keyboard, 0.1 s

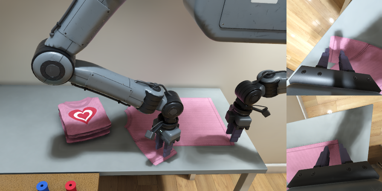R 400 652 683, 1 100 0, 6 0 -100, 33. L 114 653 593, 0 100 0, -58 0 81, 33. Base. Camera 1476, 4 57 82, 100 -6 0

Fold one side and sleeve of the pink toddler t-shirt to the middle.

R> f6 w1 L> f6 w1 q1
